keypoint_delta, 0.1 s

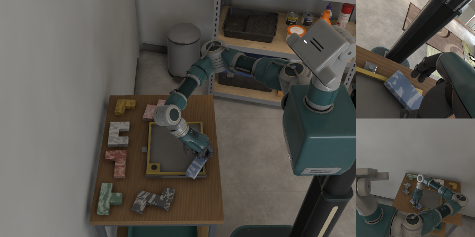R 61 1168 901, 0 100 0, 98 0 -21, 55, tips 15 11 125, 24 82 125, 6 82 125, -10 40 66, -21 39 60. Base. Camera 1241, -1 74 68, 100 1 0

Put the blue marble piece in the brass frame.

R501497487502500517500500481t500500500i500500500m500500500r500500500l500500500
